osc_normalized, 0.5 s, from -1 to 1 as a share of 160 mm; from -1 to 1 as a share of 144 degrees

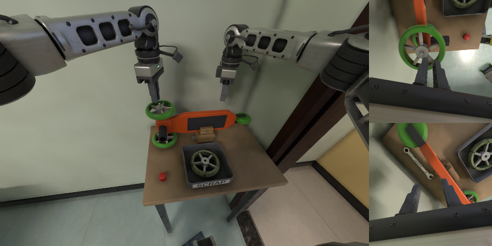R 562 -276 218, 0 0 -100, -87 49 0, 44. L 531 6 253, -1 0 -100, -94 35 1, 12. Base. Head -11 40. Camera 123 -17 469, 75 -15 -64, -20 -98 0

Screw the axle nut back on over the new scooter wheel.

[0.173, -0.201, -0.178, -0.001, 0.001, 0.157, 0.19, 0.087, -0.060, -0.055, 0.000, 0.000, 0.000, 1.00, 0.000, 0.000, 0.000, 0.000, 0.000]
